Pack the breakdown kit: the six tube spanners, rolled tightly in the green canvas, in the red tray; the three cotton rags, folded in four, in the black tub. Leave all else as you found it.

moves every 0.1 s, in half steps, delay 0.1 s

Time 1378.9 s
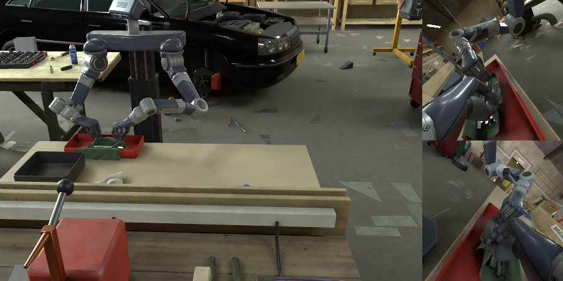C525 R355723720523597498597477494000t516543624i523553624m506547625r490543556l478542551e307711788 L386724718477597501597523494000t514458624i523445625m509445626r490457556l478458551e481700758

R498494493500500494500 L501494493499500504500
R498492493500500494500 L501494493500500506500
R500492494498500496500 L501494493
R501494493498500496500 L501494493500500503500
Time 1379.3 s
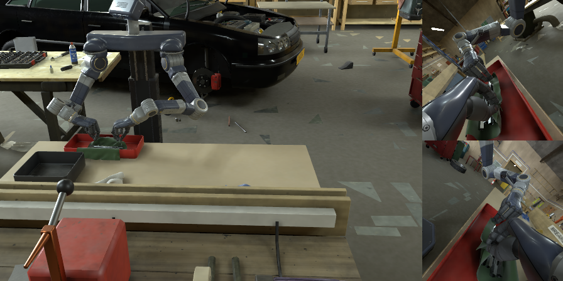C525 R355722718527596498596473494000t516543624i523553624m506547625r490543556l478542551e307710786 L386722716473596502596527494000t514458624i523445625m509445626r490457556l478458551e481700758

R500494492 L501492493499500504500
R498494493500500497500 L501492493500500506500
R498492493500500494500 L502494491
R500492492500500494500 L501494493502500504500
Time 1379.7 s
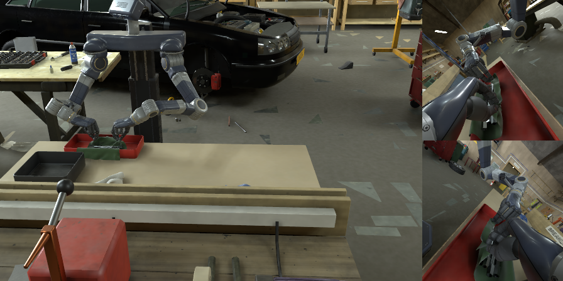C525 R355721716530595498595470494000t516543624i523553624m506547625r490543556l478542551e307709785 L386721714471596502595529494000t514458624i523445625m509445626r490457556l478458551e481700758

R501494493498500496500 L501492493500500506500e503494497
R500494494498500496500 L501492493499500504500
R500492494500500494500 L501492493499500504500
R500492494 L501494493499500504500
